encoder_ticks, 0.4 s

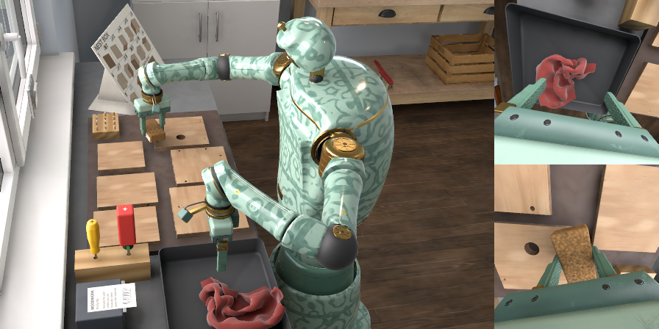R joints 62 54 -48 94 111 -124 -35, 518 -362 81, 3 -1 -100, 95 31 2, 54. L joints 101 75 -81 124 136 -120 90, 402 340 191, 0 0 -100, 0 -100 0, 110. Torso joints 276. Base. Camera 583 1360 1215, -18 -78 -59, -98 19 6
2754,2663,1503,3122,3313,640,1651,54,3192,2901,1123,3454,3595,679,3073,110,276,0,0,2048

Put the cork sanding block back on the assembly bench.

2778,2637,1544,2856,3226,694,1540,44,3192,2900,1122,3453,3595,678,3073,110,276,0,0,2048
